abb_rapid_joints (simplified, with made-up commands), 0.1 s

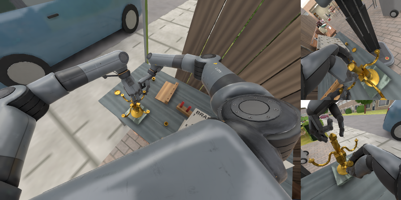R joints 58 45 -74 59 140 -77 -50, 507 -147 161, -67 22 -71, 31 95 1, 3, tips 17 37 123, 24 55 124, 6 59 123, -14 43 56. L joints 74 26 -74 84 115 -87 -94, 450 -53 240, 0 0 -100, 95 30 0, 46, tips 17 -15 123, 26 -78 124, 6 -78 124, -13 -40 67. Torso joints 752. Base. Head -23 59. Camera 113 -26 751, 47 -20 -86, -39 -92 0
T_ROB_R: MoveAbsJ [58.4,44.6,-74.3,58.7,139.7,-77.3,-50.1], v10, fine, tool0;
T_ROB_R: g_MoveTo 3.3;
T_ROB_R: Set_thumb [16.8,37.2,123.1];
T_ROB_R: Set_index [24.2,55.0,123.9];
T_ROB_R: Set_middle [5.6,59.0,123.3];
T_ROB_R: Set_ring [-13.6,42.8,56.1];
T_ROB_L: MoveAbsJ [74.1,26.0,-73.7,83.6,115.2,-86.9,-93.9], v10, fine, tool0;
T_ROB_L: g_MoveTo 46.4;
T_ROB_L: Set_thumb [17.0,-15.3,123.3];
T_ROB_L: Set_index [26.4,-78.4,124.3];
T_ROB_L: Set_middle [5.6,-78.0,124.4];
T_ROB_L: Set_ring [-13.1,-40.0,66.7];
Set_torso [752.1];
Set_base [0.0,0.0,0.0];
Set_head [-22.9,59.1];

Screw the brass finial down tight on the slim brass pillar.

T_ROB_R: MoveAbsJ [58.1,48.1,-76.0,63.0,142.3,-73.5,-48.7], v200, fine, tool0;
T_ROB_R: g_MoveTo 0.0;
T_ROB_R: Set_thumb [17.0,48.0,119.2];
T_ROB_R: Set_index [24.2,52.0,122.9];
T_ROB_R: Set_middle [5.6,51.3,119.8];
T_ROB_R: Set_ring [-13.4,42.4,56.4];
T_ROB_L: MoveAbsJ [74.2,26.1,-73.6,83.6,115.3,-87.0,-93.9], v10, fine, tool0;
T_ROB_L: g_MoveTo 46.9;
T_ROB_L: Set_thumb [17.2,-15.4,123.0];
T_ROB_L: Set_index [26.1,-78.2,124.3];
T_ROB_L: Set_middle [5.6,-77.5,124.2];
T_ROB_L: Set_ring [-13.1,-40.0,66.8];
Set_torso [751.1];
